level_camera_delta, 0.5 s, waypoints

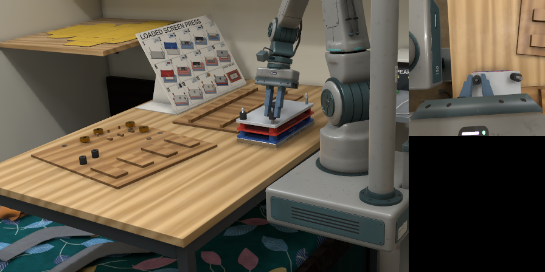R 150 523 1669, -20 94 -29, -83 0 56, 18. Base. Camera 1461, -2 33 94, 100 7 0

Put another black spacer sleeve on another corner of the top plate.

R500514500500500500482 B500500500
